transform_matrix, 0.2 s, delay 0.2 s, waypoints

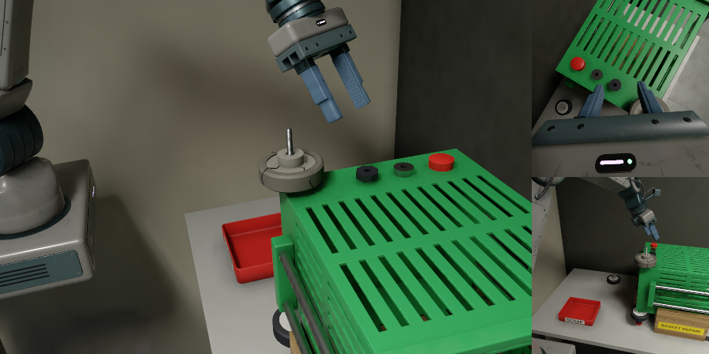R 564 -333 448, 29 -47 -84, -85 -52 0, 52. Base. Camera 307 -927 691, 20 86 -47, 96 -27 -7
matrix: 0.436 -0.853 0.286 0.564 -0.714 -0.522 -0.467 -0.333 0.547 0.000 -0.837 0.448; gripper: 0.052
base: 0.000 0.000 0.000

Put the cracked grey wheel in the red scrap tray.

matrix: 0.416 -0.874 0.249 0.496 -0.746 -0.485 -0.456 -0.319 0.520 0.004 -0.854 0.458
